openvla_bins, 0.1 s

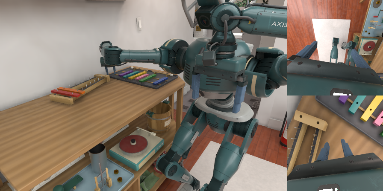R -229 -162 1320, 1 70 71, 99 -11 9, 39. L 192 13 509, 4 91 41, -65 -29 70, 110. Base. Camera 476, -4 -91 -41

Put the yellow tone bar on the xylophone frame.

140 124 138 129 141 134 90 128 128 128 128 128 128 255 128 128 128
